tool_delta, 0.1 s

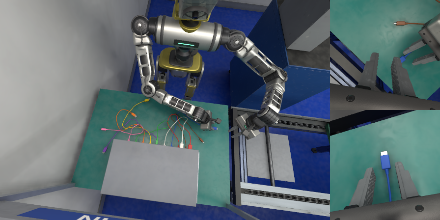R 332 919 243, 61 79 -11, -17 0 -99, 33. L 384 780 167, -31 94 -15, -44 0 90, 22. Base. Camera 971, 4 94 35, 100 -4 0

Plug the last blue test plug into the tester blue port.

R496500505500500500500 L500500500 B500500500
